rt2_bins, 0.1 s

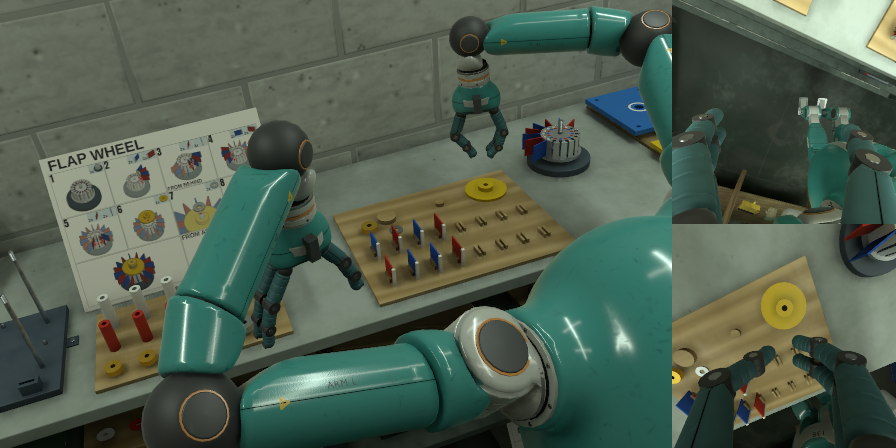R 539 -230 132, -6 -7 -100, -64 -76 9, 18, tips 0 -18 145, 12 17 147, -12 17 146. L 311 318 208, 0 0 -100, 0 -100 0, 126, tips 0 75 145, 12 -74 147, -12 -74 147. Base. Camera -270 594 777, 71 -41 -57, -57 -81 -13

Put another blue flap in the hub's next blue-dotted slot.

0 127 151 126 127 128 139 219 128 128 128 128 128 128 128 128 128 128 128 128 128 128 128 0 128 128 128 128 128 128 128 128 128 128 128 128
